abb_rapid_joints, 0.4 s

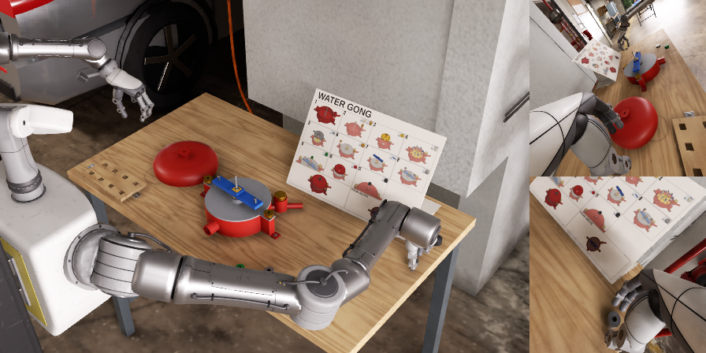R joints 50 60 -44 64 83 -52 -14, 767 -510 22, -1 0 -100, 94 34 0, 41, tips 14 22 134, 25 80 136, 7 79 135, -11 44 72. L joints 95 89 -100 101 133 -47 -47, 608 400 177, 0 0 -100, -49 87 0, 46, tips 13 -19 134, 26 -81 135, 7 -82 136, -11 -43 71. Torso joints 677. Base. Camera -378 -1061 1273, 57 54 -62, 66 -75 -3
T_ROB_R: MoveAbsJ [49.8,59.9,-43.9,64.1,83.2,-51.9,-13.9], vmax, fine, tool0;
T_ROB_R: g_MoveTo 41.2;
T_ROB_R: Set_thumb [13.9,22.1,133.9];
T_ROB_R: Set_index [25.3,79.8,135.7];
T_ROB_R: Set_middle [6.7,79.3,135.1];
T_ROB_R: Set_ring [-10.7,43.7,71.7];
T_ROB_L: MoveAbsJ [95.5,88.8,-100.3,101.3,133.0,-47.5,-47.1], vmax, fine, tool0;
T_ROB_L: g_MoveTo 45.8;
T_ROB_L: Set_thumb [13.5,-19.5,134.1];
T_ROB_L: Set_index [25.8,-81.1,135.4];
T_ROB_L: Set_middle [6.9,-81.9,135.8];
T_ROB_L: Set_ring [-10.6,-43.2,71.0];
Set_torso [677.1];
Set_base [0.0,0.0,0.0];

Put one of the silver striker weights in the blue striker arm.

T_ROB_R: MoveAbsJ [49.5,59.5,-43.9,63.6,83.1,-51.4,-14.4], vmax, fine, tool0;
T_ROB_R: g_MoveTo 39.2;
T_ROB_R: Set_thumb [13.6,22.5,133.8];
T_ROB_R: Set_index [25.3,76.8,135.7];
T_ROB_R: Set_middle [6.7,78.9,135.0];
T_ROB_L: g_MoveTo 46.2;
T_ROB_L: Set_thumb [13.9,-19.5,134.2];
T_ROB_L: Set_index [25.8,-81.3,136.1];
T_ROB_L: Set_middle [6.8,-82.4,135.7];
T_ROB_L: Set_ring [-10.6,-43.7,70.5];
Set_base [0.0,0.1,0.0];
